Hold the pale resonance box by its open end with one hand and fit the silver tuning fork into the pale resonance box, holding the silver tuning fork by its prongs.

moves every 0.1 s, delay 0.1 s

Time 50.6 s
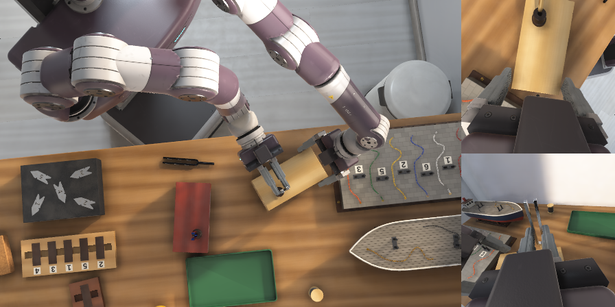C583 R531795264550523417414501449017e483716314 L554819282457586474449500586094e531742338

L499505500
hold
R499499500
L498499501
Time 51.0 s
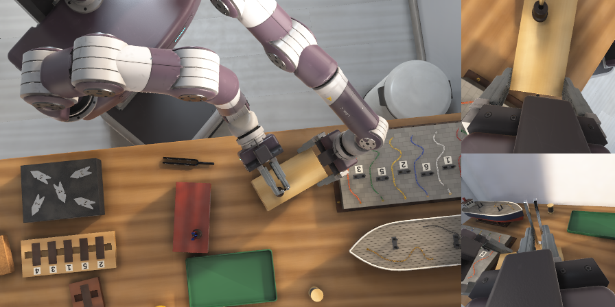C583 R531795264550523417414501449017e483716314 L554822281457586474449500586091e531747338

hold
L498499500500500500460
L498499500500500500460
L498499501500500500490
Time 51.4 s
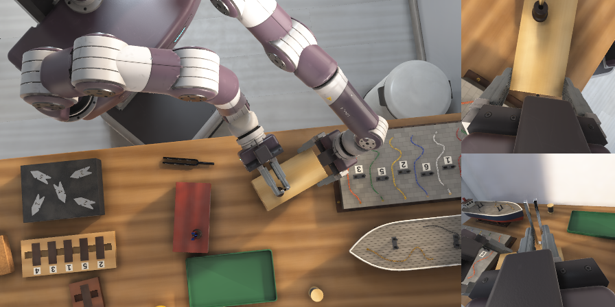C583 R531795264550523417414501449017e483716314 L554822281457586474449500586089e531747338

L498499501500500500490
L498499501500500500490
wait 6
R500500501
hold
R499500500
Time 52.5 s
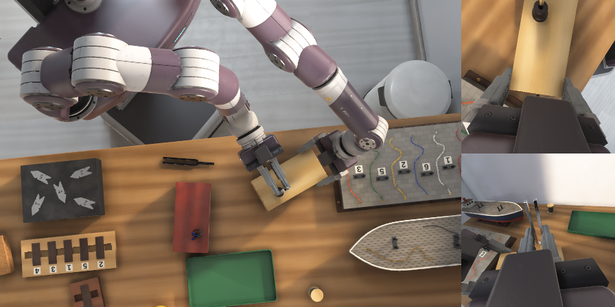C583 R531796264550523417414501449017e483716314 L554822281456586474450500586089e531747338

R499501500
R499502500
R499503500
R498503500
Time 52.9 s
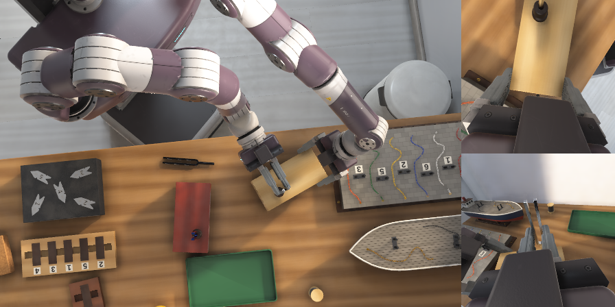C583 R531796264550523416414501449017e483717314 L554822281457586474450500586089e531747338

R498502501
R499502500
hold
hold
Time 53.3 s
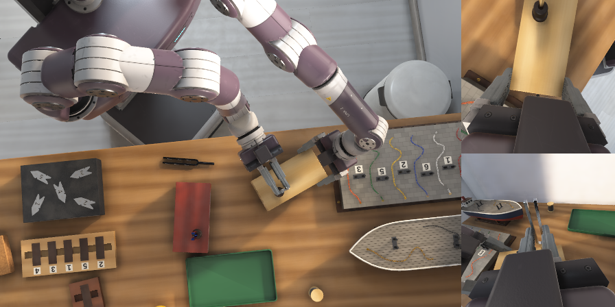C583 R531798264550523416414501449017e483718314 L554822281457586474449500586089e531747338

R499502500
R499504500
R499506500
R499506500
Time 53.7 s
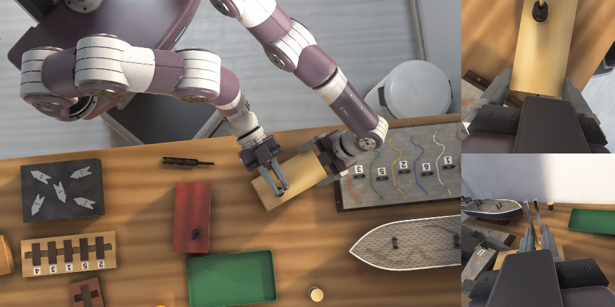C583 R531799264550523416414501449017e484720314 L554822281457586474449500586089e531747338

R499506500
R499506500
R499506499
R499505499
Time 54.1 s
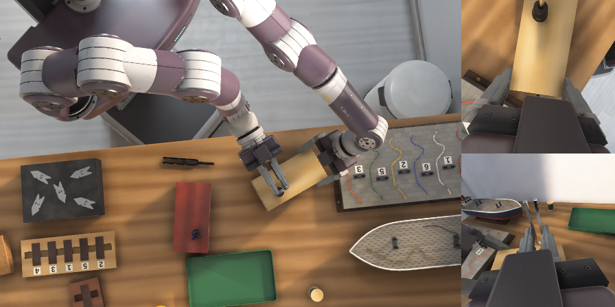C583 R531800264550522416414500449017e484722314 L554822281457586474449500586089e531747338

R500505498
hold
R500506498
R499507499
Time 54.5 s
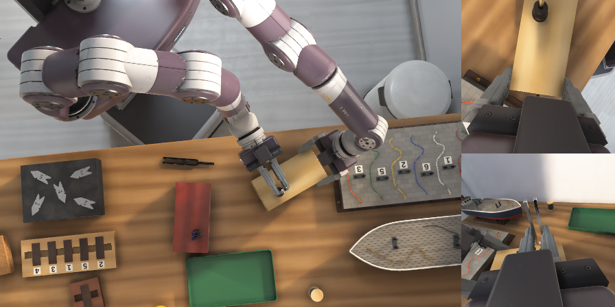C583 R532801264550521416414500449017e484722314 L554822282457586474449500586089e531748338

hold
R498508500
hold
hold
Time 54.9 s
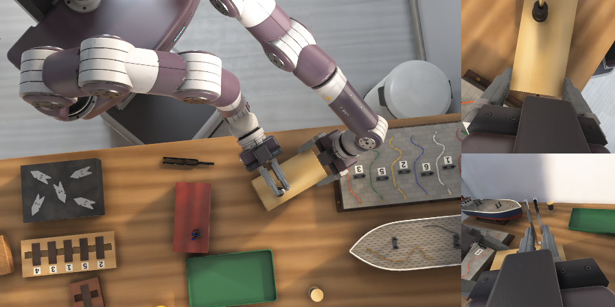C583 R532801264550520416414500449017e484723314 L554822282457586474449500586089e531748338

hold
R499505500
R499503500
R499500500
R498497501
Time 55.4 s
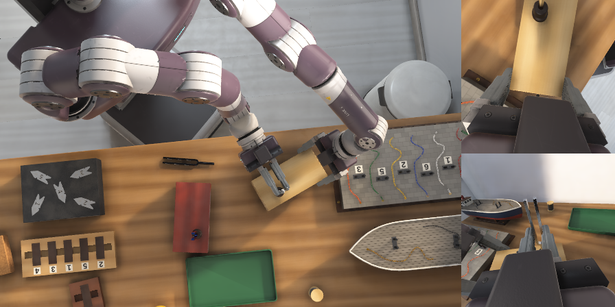C583 R532801264550521416414500449017e484723314 L554822282457586474449500586089e531747338

R498496501
hold
hold
hold
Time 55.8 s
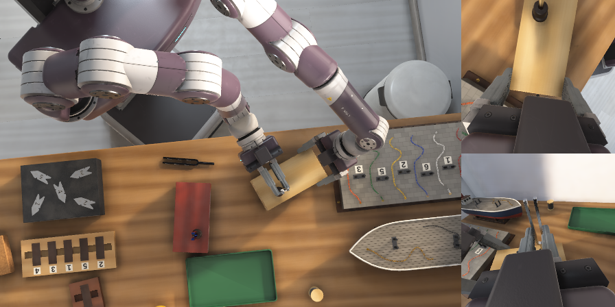C583 R531801264550523417414500449017e484721314 L554822282455586475450500587089e531747338

hold
R499499500500500500504
R499500500500500500530
hold
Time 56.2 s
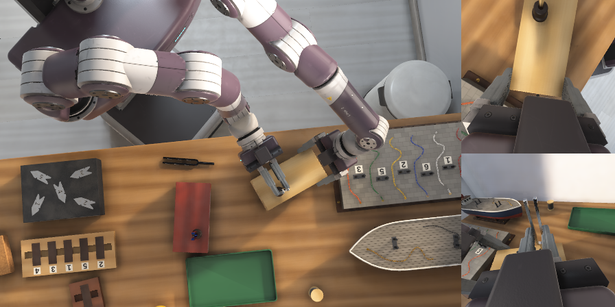C583 R532800264550522416414500449032e484721314 L554822281456586474450500586090e531747338

R499501501 L498499501500500500510
R498500502 L499498501
R497499504 L499495501
R493497510 L498489501
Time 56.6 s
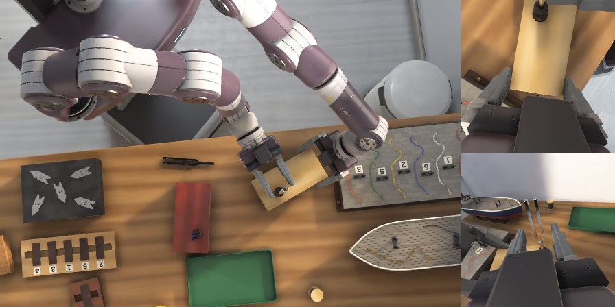C583 R531801264550523417414500449047e484721314 L555822281456586474449500586094e531747338

R488494516 L499483502
R485491521 L500476503
R484488525 L503471504
R482484528 L506466506
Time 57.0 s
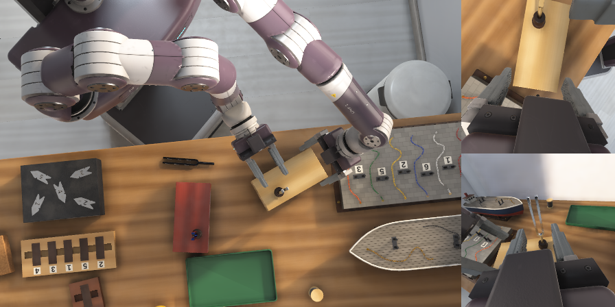C583 R527798272550523417414500448047e483718319 L555814282457586474449500586094e531739338

R482481527 L509463507
R485484522 L508468506
R490489515 L506478504
R495494507 L502489502500500500500
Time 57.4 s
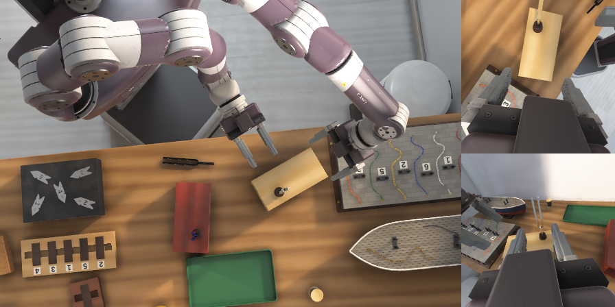C583 R520791283551523417415500448047e479711329 L559800285457586474449500586094e533728340

hold
hold
hold
hold
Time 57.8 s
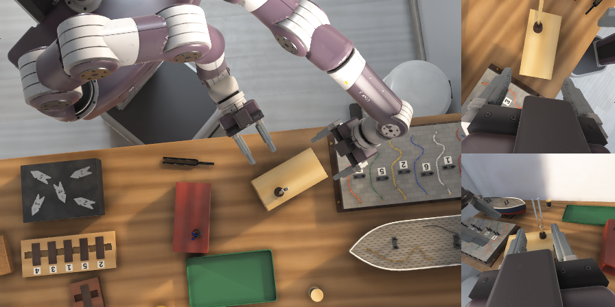C583 R520791284550523417414500449047e478710331 L560799285457586474449501586094e533727340

hold
L497499500
hold
hold
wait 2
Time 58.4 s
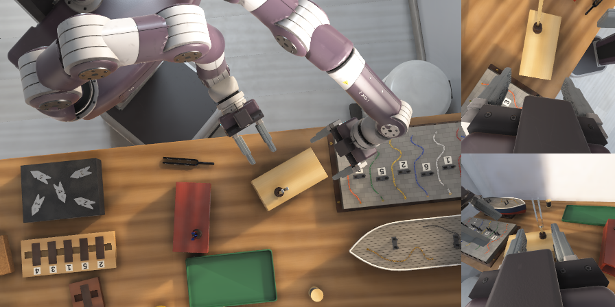C583 R520791284550523417414500449047e478710331 L559799285457586474449500586094e533727340

hold
hold
hold
hold
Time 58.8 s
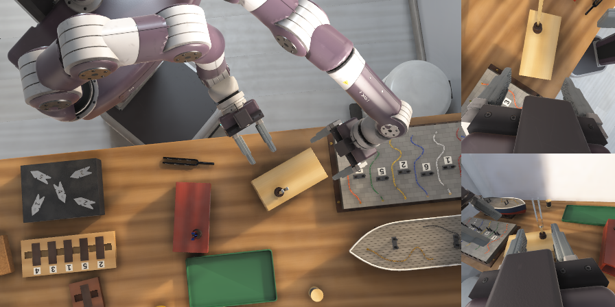C583 R520791284550523417414500449047e478710331 L559799285457586474449501586094e533727340

hold
hold
hold
hold
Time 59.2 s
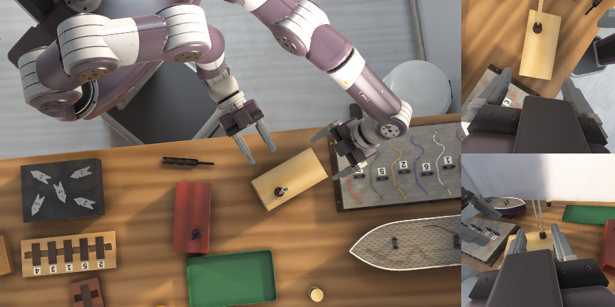C583 R520791284550523417414500449047e478710331 L559799285457586474449500586094e533727340

done
